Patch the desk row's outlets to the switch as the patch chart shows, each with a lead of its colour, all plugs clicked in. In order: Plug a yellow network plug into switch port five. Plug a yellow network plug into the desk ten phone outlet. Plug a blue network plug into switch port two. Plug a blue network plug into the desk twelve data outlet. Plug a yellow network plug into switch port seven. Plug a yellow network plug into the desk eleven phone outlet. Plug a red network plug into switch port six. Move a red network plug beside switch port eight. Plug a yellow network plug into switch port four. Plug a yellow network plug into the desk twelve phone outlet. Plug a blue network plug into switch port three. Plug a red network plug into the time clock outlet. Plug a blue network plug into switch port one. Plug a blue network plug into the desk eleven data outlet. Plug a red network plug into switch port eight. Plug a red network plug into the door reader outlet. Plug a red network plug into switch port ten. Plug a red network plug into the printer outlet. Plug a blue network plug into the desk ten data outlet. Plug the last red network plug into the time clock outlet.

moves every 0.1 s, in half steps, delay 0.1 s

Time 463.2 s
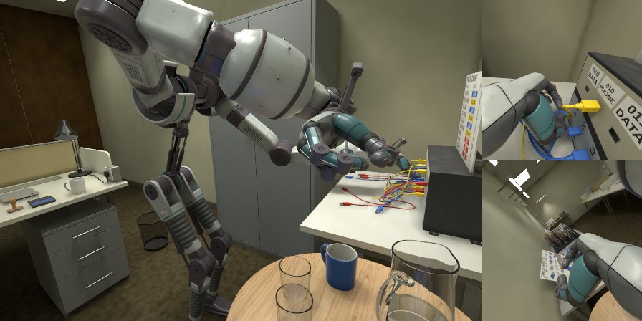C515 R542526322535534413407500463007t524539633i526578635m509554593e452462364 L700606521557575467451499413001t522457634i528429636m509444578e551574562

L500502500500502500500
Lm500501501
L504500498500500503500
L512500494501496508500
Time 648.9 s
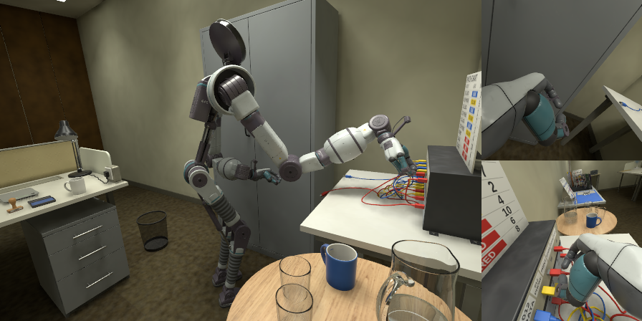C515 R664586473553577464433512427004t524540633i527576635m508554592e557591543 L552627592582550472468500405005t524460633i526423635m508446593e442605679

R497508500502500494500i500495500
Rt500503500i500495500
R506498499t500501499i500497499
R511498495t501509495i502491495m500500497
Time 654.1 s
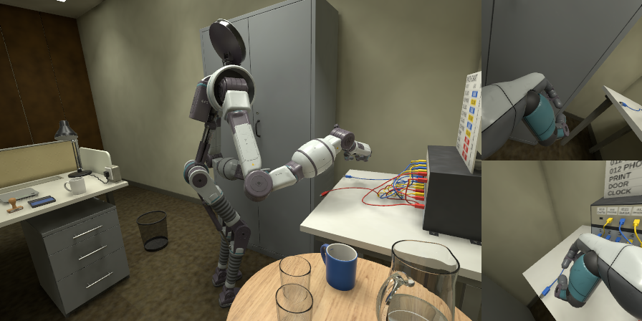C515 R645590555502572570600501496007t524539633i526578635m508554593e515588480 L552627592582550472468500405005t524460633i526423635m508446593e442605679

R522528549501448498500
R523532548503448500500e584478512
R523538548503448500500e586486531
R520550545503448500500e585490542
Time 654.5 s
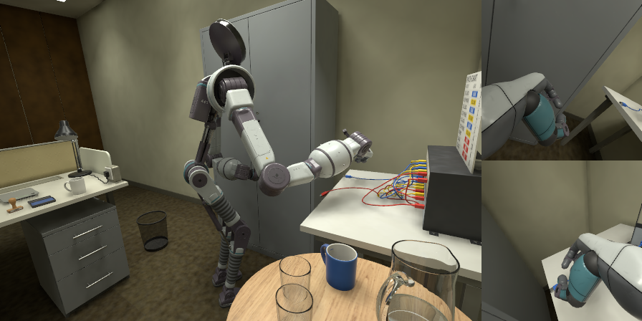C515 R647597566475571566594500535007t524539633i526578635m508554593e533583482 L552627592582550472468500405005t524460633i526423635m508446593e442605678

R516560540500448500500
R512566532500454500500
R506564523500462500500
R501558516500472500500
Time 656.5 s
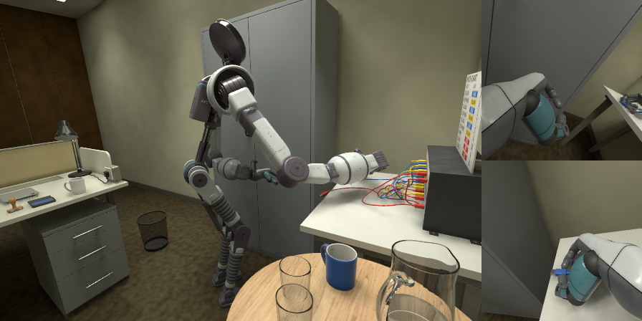C515 R647621576450571549570500571001t524543633i527575636m508554593e551583497 L552627592582550472468500405005t524460633i526423635m508446593e442605679

Rt501502498i501497498
Rt502510495i502489495m500500497
Rt503517491i504483491m500499496
Rt503519490i504482490m500500496
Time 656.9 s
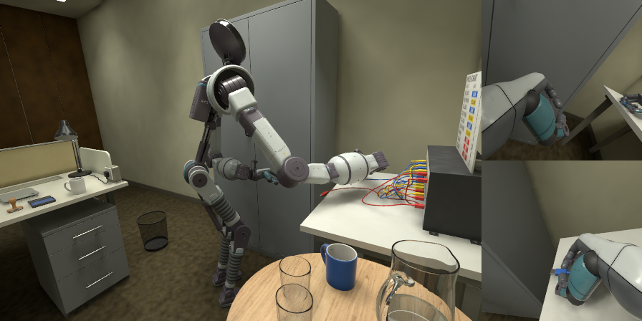C515 R647621576450571549570500571000t524544633i529573635m508554590e551583497 L552627592582550472468500405005t524460633i526423635m508446593e442605679

Rm500500496
Ri501482489m500500496
Rt503520490m500500496
Rm500500496
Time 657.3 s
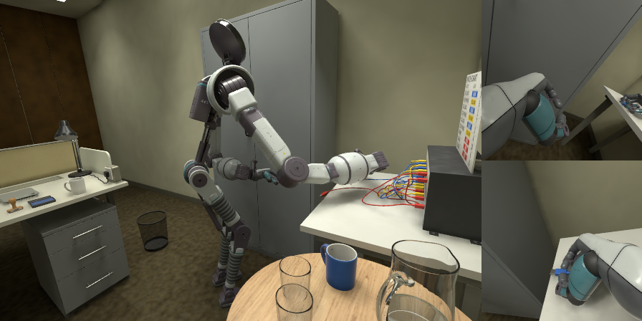C515 R647621576450571549570500571000t525544633i530573636m509554585e551583497 L552627592582550472468499405005t524460633i526423635m508446593e442605679

hold
R500496500m500500496
R502476501500502500500
R504450501500506500500
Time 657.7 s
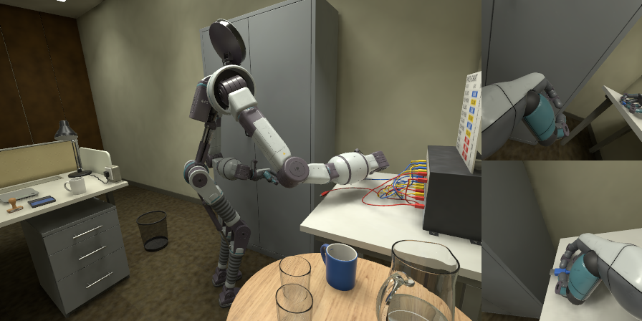C515 R647619576450571550570500571000t525545633i531573636m509554581e551582496 L552627592582550472468499405005t524460633i526423635m508446593e442605679

R514422498500516500500m500501498
R521404495500526500500
R527408489500536500500
R532426486500546500500
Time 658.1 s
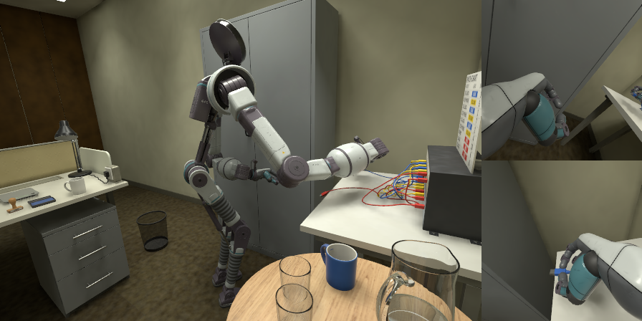C515 R652600575460571557582501557000t524545633i531573636m509555579e549580490 L552627592582550472468499405005t524460633i526423635m508446593e442605679

R536442484500552500500
R537448482501554498500
R538456477501554498500
R536462476501554498500e473516503
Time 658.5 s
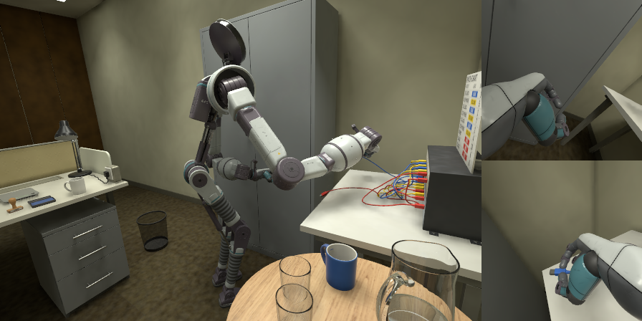C515 R661589571485571568598501521000t524545633i531573636m509555579e542581485 L552627592582550472468499405005t524460633i526423635m508446593e442605679

R536468476501554498500e476524517
R535476478498554499500e479530530
R533478477498556499500
R530480477498556499500
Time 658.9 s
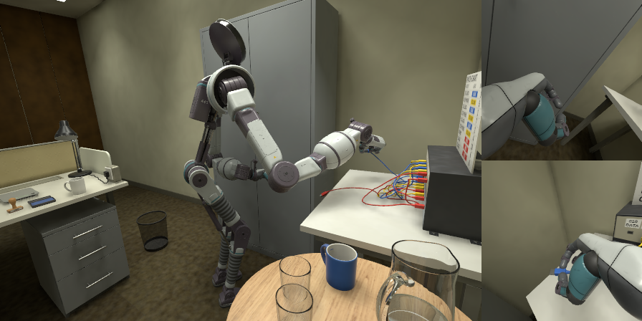C515 R670582565514571569598501480000t525545633i531573636m509555579e538586491 L552627592582550472468500405005t524460633i526423635m508446593e442605679

R529486476497556500500
R529490476497556500500
R527492475496556499500
R524494476496556499500
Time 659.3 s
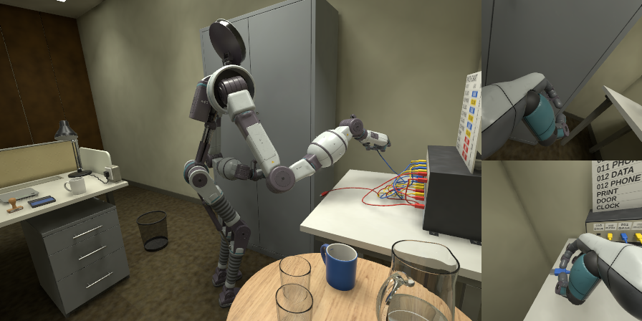C515 R677579559540572557582501442000t524545633i531573636m509555579e538594506 L552627592582550472468500405005t524460633i526423635m508446593e442605679

R523498477497558500500
R523498477497558500500
R523500477497556500500e527508587
R522502476496556502500e532500581
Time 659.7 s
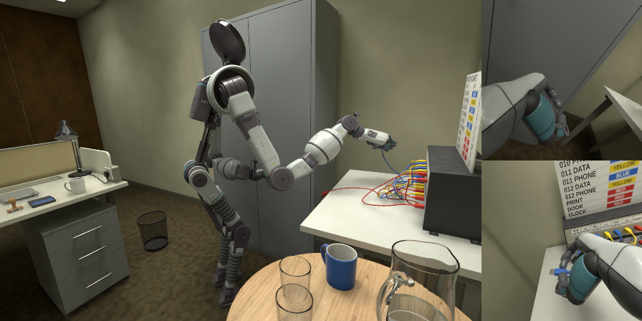C515 R683578552559572536551501414000t524545633i531573636m509555579e542598525 L552627592582550472468500405005t524460633i526423635m508446593e442605679

R520504475496558502500e536494581
R519506477496558502500e542486573
R516508477498558503500e551476543
R516506474499558502500e555470529
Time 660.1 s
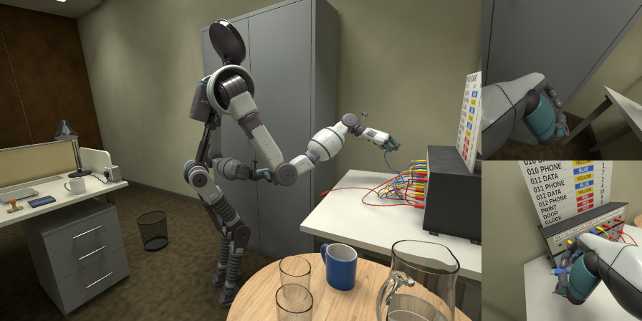C515 R687579545568573508511501401000t524545633i531573636m509555579e550595539 L552627592582550472468500405005t524460633i526423635m508446593e442605679

R513508470499556502500e553470542
R511510471498556503500e552468555
R507510469498556503500e553462554
R506510467498556503500e556458549
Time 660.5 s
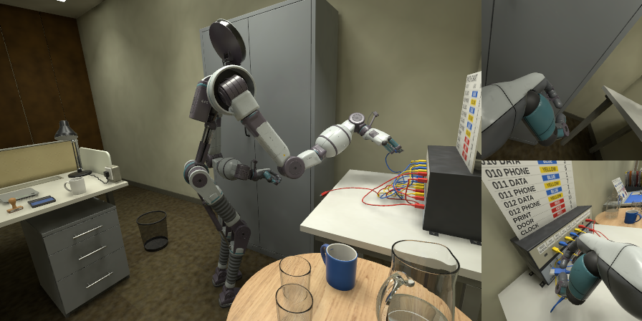C515 R689580537566573480470501405000t524545633i531573636m509555579e561588548 L552627592582550472468500405005t524460633i526423635m508446593e442605679

R511514464499556502500e558452553
R517516461499554502500e564442552
R532516461500544503500
R543520459500532503500t504519489m500501500
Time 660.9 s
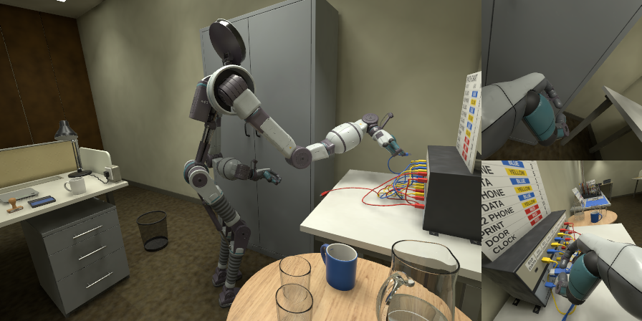C515 R693583527553573457437500423000t524545633i531573636m509555579e574576557 L552627592582550472468500405005t524460633i526423635m508446593e442605679

R541518465500518503500
R532510476499508502500
R518504488
hold
